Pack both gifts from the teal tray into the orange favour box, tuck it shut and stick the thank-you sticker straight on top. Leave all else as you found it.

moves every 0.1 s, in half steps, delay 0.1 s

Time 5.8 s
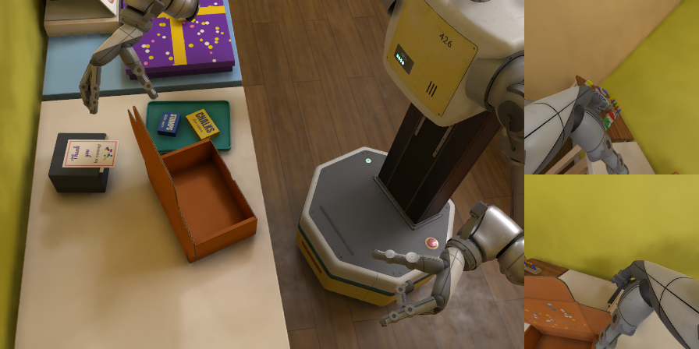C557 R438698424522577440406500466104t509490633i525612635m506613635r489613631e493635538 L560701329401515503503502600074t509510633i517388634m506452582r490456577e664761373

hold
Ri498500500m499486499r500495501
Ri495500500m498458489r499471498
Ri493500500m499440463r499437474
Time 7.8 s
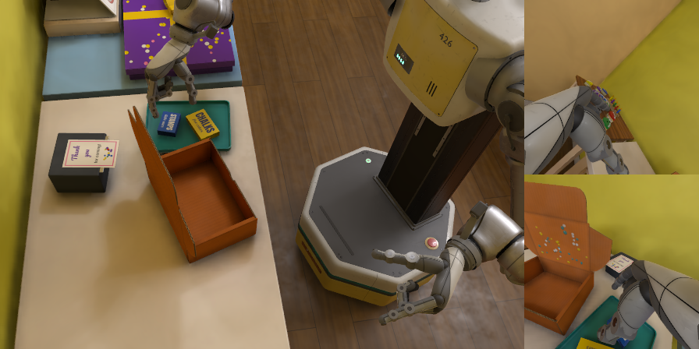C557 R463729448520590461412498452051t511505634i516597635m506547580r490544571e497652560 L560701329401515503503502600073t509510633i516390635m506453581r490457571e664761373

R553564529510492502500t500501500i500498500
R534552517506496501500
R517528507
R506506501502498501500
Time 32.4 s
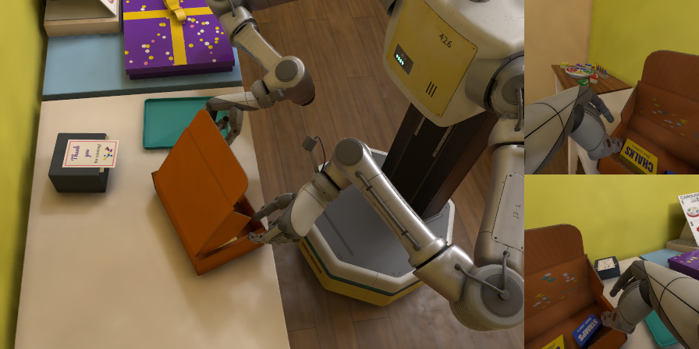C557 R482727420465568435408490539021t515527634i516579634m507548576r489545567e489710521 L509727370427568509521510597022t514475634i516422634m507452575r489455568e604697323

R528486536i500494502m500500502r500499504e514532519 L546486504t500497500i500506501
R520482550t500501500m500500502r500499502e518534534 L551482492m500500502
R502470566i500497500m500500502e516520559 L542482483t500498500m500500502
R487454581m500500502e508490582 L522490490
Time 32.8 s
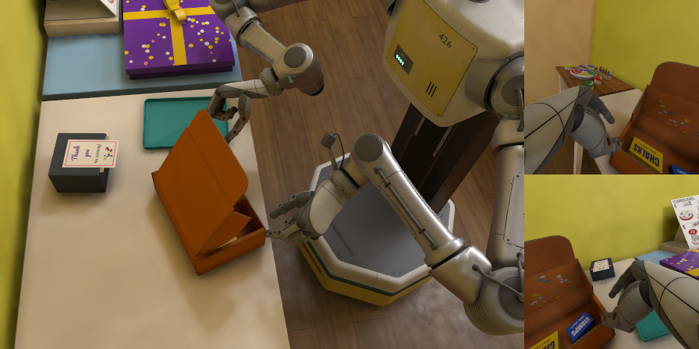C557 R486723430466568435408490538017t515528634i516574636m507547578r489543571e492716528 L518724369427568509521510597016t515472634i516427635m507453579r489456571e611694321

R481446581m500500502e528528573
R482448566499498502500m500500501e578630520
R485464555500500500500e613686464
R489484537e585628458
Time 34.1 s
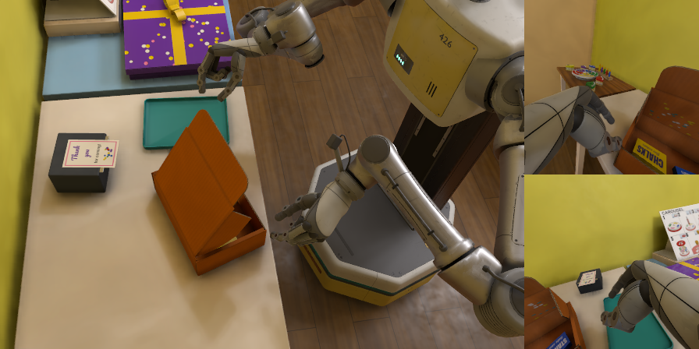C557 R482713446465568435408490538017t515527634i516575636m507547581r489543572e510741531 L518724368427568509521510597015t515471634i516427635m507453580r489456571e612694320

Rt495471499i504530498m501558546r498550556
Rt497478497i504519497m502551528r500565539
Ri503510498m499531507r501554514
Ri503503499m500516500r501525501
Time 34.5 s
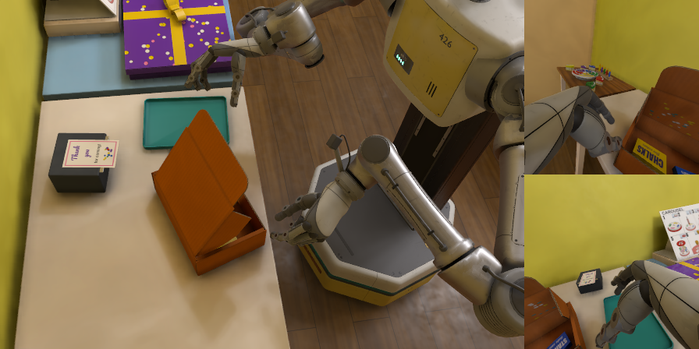C557 R482713446465568435408490538096t509493634i523611635m507600635r488596633e510741531 L518724368427568509521510597015t515471634i516427635m507453580r489456571e612694320

Rr501511499
R494500499501496503500t500503500i501499500m500495500r500497499 L500498500
R474506495507486509500t501506501i500498500m500488500r500492499 L493496491503504499500
R456510490514476517500t501509500i500495499m500488500r500489500 L488496482503506497500
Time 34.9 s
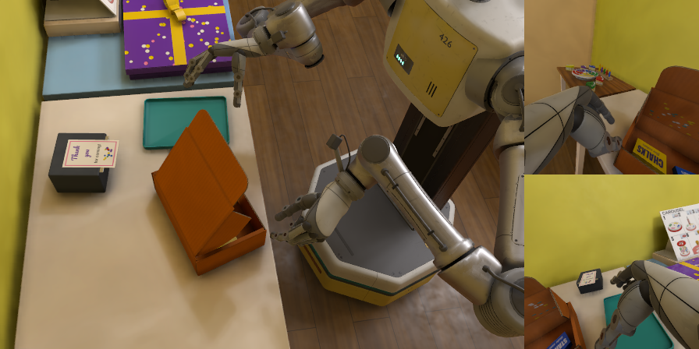C557 R481713446466568435408488536098t509492633i525607636m506606635r489609632e509740534 L518724368427568509521510597015t515471634i516427635m507453580r489456571e612693320

R450508490517472520500t502510500i500495499m500491500r500490500e492464570 L486496477505508498500
R455502489517470522500t502511500m500491500r500490500e490458565 L484494476505508498500
R461496490517470522500t502510500i500495499m500490500r500489500 L484494476505508498500
R467490490519470521500t502511500i500493499m500489500r500489500 L484494476505510498500
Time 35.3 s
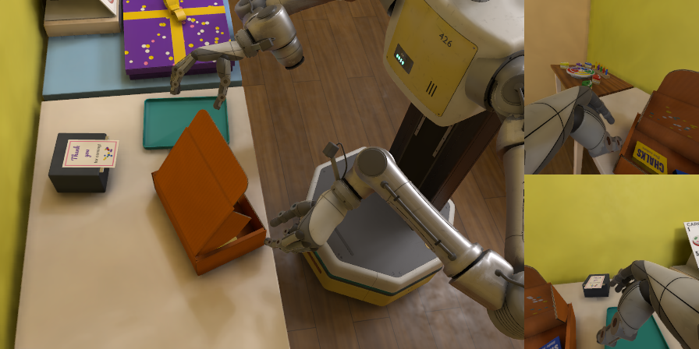C557 R472715443468571437405474518079t511503634i525601636m506595635r489597631e508734544 L515724364429569515526506596015t515471634i516427635m507453580r489456571e616690319

R470484489520472519500t502511500i500490500m500489500r500489500 L483494478505510498500
R474480489520472519500t502511500i500490500m500489500r500489500 L482494477505508498500
R481478490522472520500t502510500i500489500m500489500r500489500 L481494479506508496500
R484476491522470520500t501509500i500489500m500495500r500493500 L480494481506508496500
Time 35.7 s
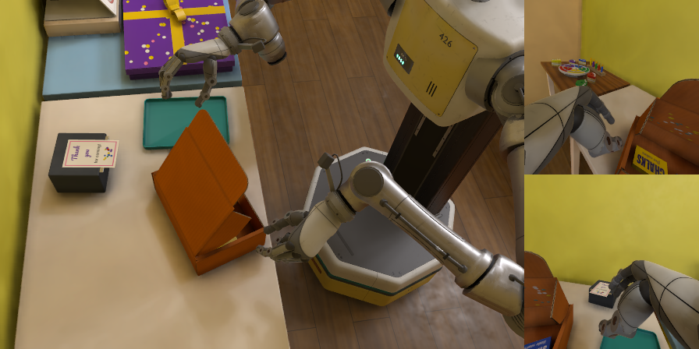C557 R465713441470576442409460494053t513516634i524591636m506581635r489583631e504725552 L511723360432570522532502595015t515471634i516427635m507453580r489456571e620687318

R487474490523472518500t501509500i500489500m500495500r500495500 L482492481505510498500
R489472489523472518500t500503500i500489500r500496500e476434516 L479492482505510498500
R494470489523472518500t500502500i500495500 L479494482505508498500
R496470489523472518500 L477494482505508498500
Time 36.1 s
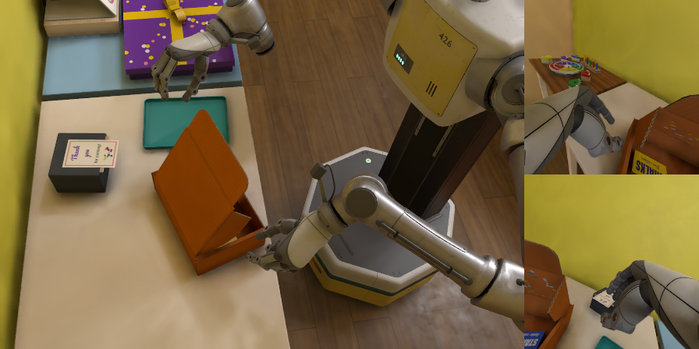C557 R462707439471581450420450466032t515526634i524575636m506573635r489574631e498709557 L506722355436570530539497592015t515471634i516427635m507453580r489456571e622684317

R498470488523474518500t500507499i500497499m500498499 L477494482505508498500
R500470489523474518500t500501500i500498500m501500500 L477492483505508498500
R503472488523472518500t500501500 L476492485505508498500
R503472488524472519500t500507498i500495499m500498499 L475492487505508498500
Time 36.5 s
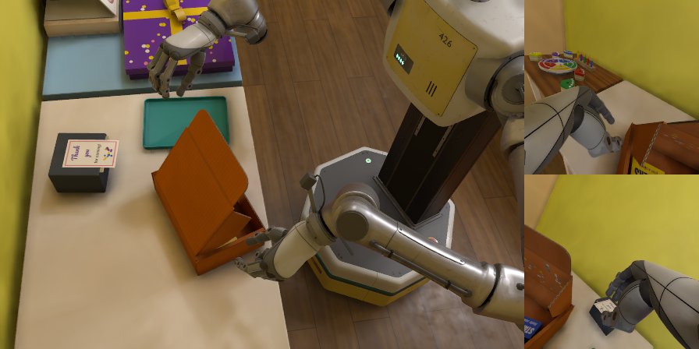C557 R461702436468585458435448444027t515529634i524573635m507572635r489573631e495697557 L501721352439570536544492590015t515471634i516427635m507453580r489456571e621683317

R506472487524474519500t500500501i501500500m500501500 L473492486505508498500
R508472486523474517500t500499501i500501500 L473492486505508498500
R510474487523472517500 L472492488505510498500
R510476487523472518500 L473492491505510498500
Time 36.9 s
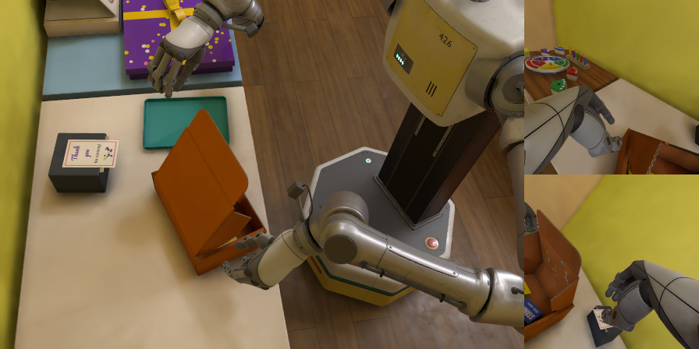C557 R462698434465587466452452427026t515530634i525572635m507572635r489573631e493688556 L496720349442570542548488587015t515471634i516427635m507453580r489456571e619683317

R512474488523474518500 L473494493505508498500
R512474488523474518500 L473494493505508498500
R514476487523472518500 L472496495505508498500
R514476487523472518500 L474494495505508498500
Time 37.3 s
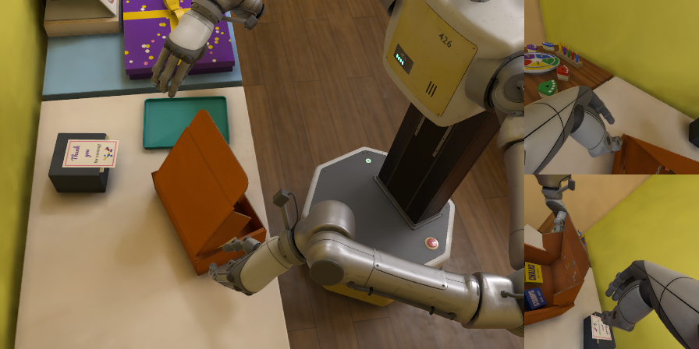C557 R464692431458587474477462411028t515529634i524573635m507573635r489573631e490675553 L490719348447569549554483582015t515471634i516427635m507453580r489456571e613684319

R516476487523474517500 L473496497505508498500
R517476486523474518500 L474496500505508498500
R517478486523472518500 L473498502505508498500
R517480486523472518500 L474498504505508498500
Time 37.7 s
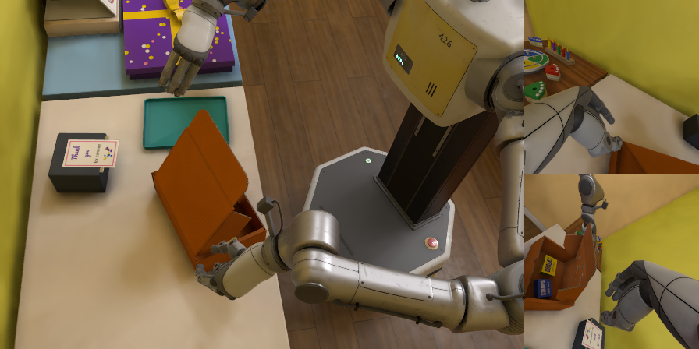C557 R466688428451585479499476403028t515529634i524573635m507573635r489573631e489666549 L484718347452568555559479578015t515471634i516427635m507453580r489456571e608685320

R519478486523474517500 L476500505505508498500
R519478486525474517500 L475500507505508498500
R519478486524472519500e496458468 L477500508505508498500
R519480486523472518500e498458469 L476502509505508498500
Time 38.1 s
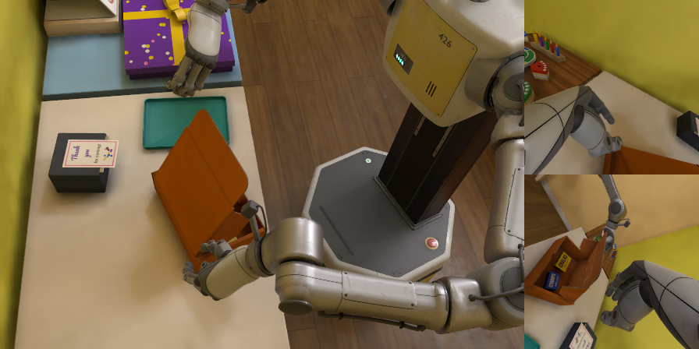C557 R469684425444581484520494402028t515529634i524573635m507573635r489573631e488657543 L478719348457567560563475573015t515471634i516427635m507453580r489456571e602688322

R522480485523474518500 L477504512505508498500
R522480485523474518500 L478506515505508498500
R522484485523474518500 L480506517505508498500
R522484485523474517500 L480506517505508498500
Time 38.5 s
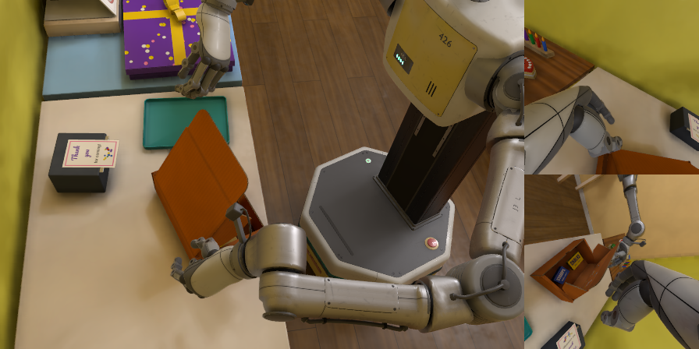C557 R472681422437576485536512407028t515529634i524573635m507573635r489573631e488651539 L474720350461566565566471569015t515471634i516427635m507453580r489456571e597689324

R524486484523472517500 L479508519505508498500
R524488484523472518500 L481508520505508498500
R522490483523474518500 L482510521505508498500
R523492482524474519500 L482510523505508498500
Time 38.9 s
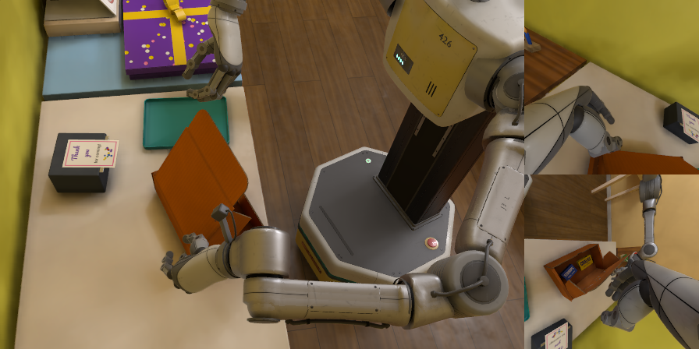C557 R477678418430569484552534422028t515529634i524573635m507573635r489573631e488644529 L469722355467563570570466563015t515471634i516427635m507453580r489456571e590693328

R525494482524474519500 L483510523505506498500
R525494482523474518500 L483510523505506498500
R525496482523474518500 L485510524503508497500
R526500481523472518500 L485510524503508497500
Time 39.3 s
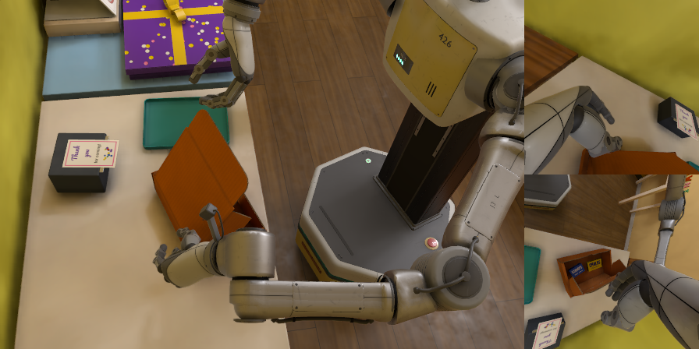C557 R481677415425563482558551437028t515529634i524573635m507573635r489573631e488640523 L466724359472561574572463558015t515471634i516427635m507453580r489456571e586695331

R527502479523472518500 L487510525505508498500
R527504479523474518500 L487512525504506500500
R527504479524474519500 L487512525504506500500
R527504479523474518500 L487512525503506497500
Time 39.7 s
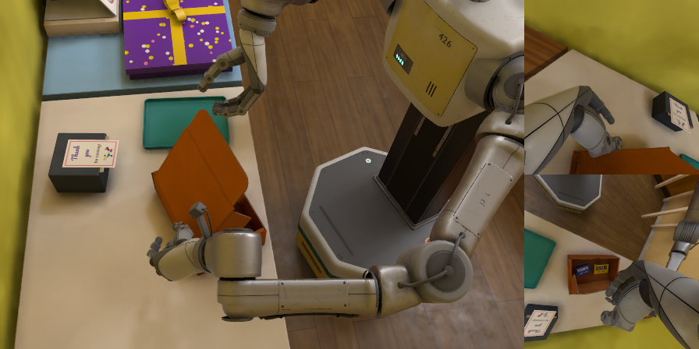C557 R486677409420555476560570462028t515529634i524573635m507573635r489573631e490636511 L463727364477559578575460552015t515471634i516427635m507453580r489456571e580698336

R525506478523474518500 L487510525503508497500
R524510480523474517500 L487510525503508497500
R525510478523472517500e514486452 L490512524503506499500
R525512478523472518500 L491510522503504499500
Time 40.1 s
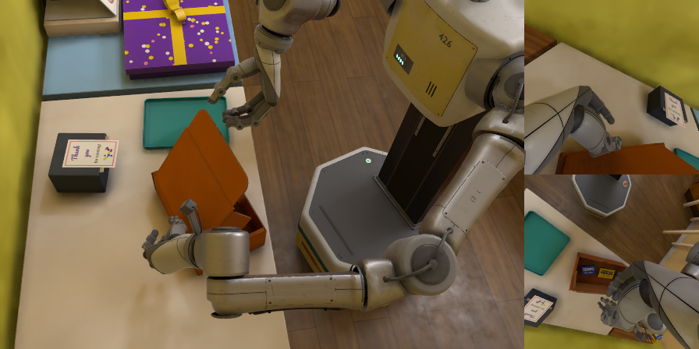C557 R491679404419550469556582486028t515529634i524573635m507573635r489573631e492633501 L460730369483557580577457547015t515471634i516427635m507453580r489456571e575699340

R525512478523474518500 L491508520503504499500
R520516478524474519500 L492506518503504499500
R516520478523474518500 L493508517503504499500
R510520481520476515500 L494506513503504499500
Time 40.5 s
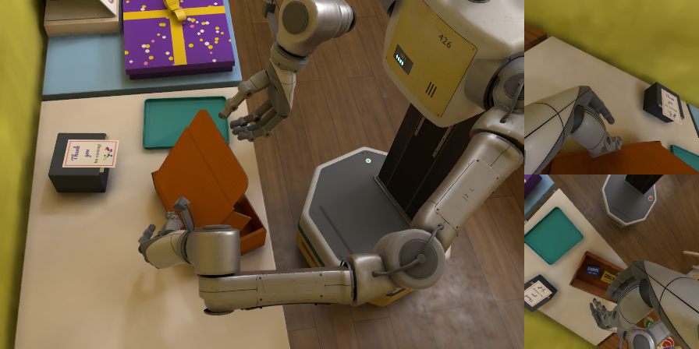C557 R495682399419545461544589511028t515529634i524573635m507573635r489573631e495631491 L458732373486556582578455544015t515471634i516427635m507453580r489456571e572701343

R507512490511486509500
hold
hold
hold
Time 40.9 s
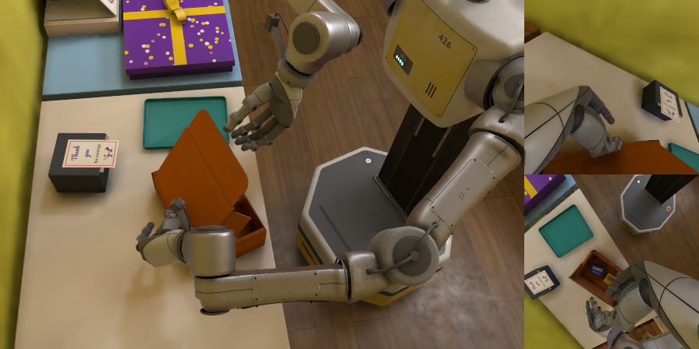C557 R496684396420543458538590521028t515529634i524573635m507573635r489573631e496631489 L457733374488555583579454542015t515471634i516427635m507453580r489456571e571701344

hold
hold
R498498504
hold
hold
